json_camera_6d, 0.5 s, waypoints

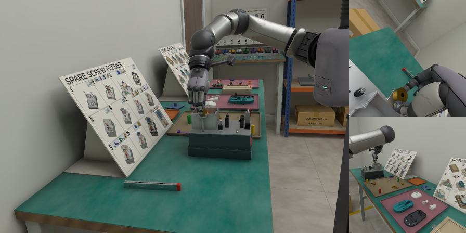R 75 -18 798, 5 95 31, -29 32 -90, 9, tips 12 23 104, 13 54 105, 6 37 58, -8 34 52. Base. Camera 369, -6 -95 -30
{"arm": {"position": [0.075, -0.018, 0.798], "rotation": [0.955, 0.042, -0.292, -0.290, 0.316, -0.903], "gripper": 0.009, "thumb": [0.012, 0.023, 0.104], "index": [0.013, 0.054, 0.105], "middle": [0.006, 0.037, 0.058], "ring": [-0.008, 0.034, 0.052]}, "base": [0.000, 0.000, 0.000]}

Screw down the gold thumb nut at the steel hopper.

{"arm": {"position": [0.074, -0.019, 0.798], "rotation": [0.260, 0.287, -0.922, -0.963, 0.140, -0.228], "gripper": 0.000, "thumb": [0.014, 0.039, 0.099], "index": [0.015, 0.039, 0.100], "middle": [0.006, 0.037, 0.055], "ring": [-0.008, 0.034, 0.049]}, "base": [0.000, 0.001, -0.001]}
